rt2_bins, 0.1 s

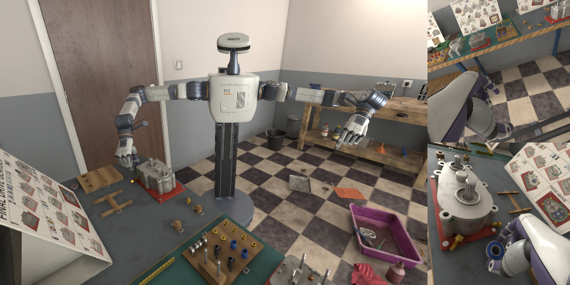R 426 -511 886, 2 24 -97, 99 -10 -1, 21, tips 15 20 125, 15 70 125, 6 43 70, -10 40 62, -21 39 56. L 533 380 1025, -19 -24 -95, -77 64 -1, 41, tips 15 -8 124, 15 -85 126, 7 -44 74, -10 -40 66, -21 -39 60. Base. Camera 1264 -223 1379, -91 8 -41, 9 100 1

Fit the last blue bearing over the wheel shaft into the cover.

0 133 134 142 128 128 138 238 128 128 128 128 128 128 128 128 127 128 128 127 128 128 128 128 128 128 128 128 128 145 128 128 128 128 128 128 128 128 128 128 128 128 128 128 128 128 128 128
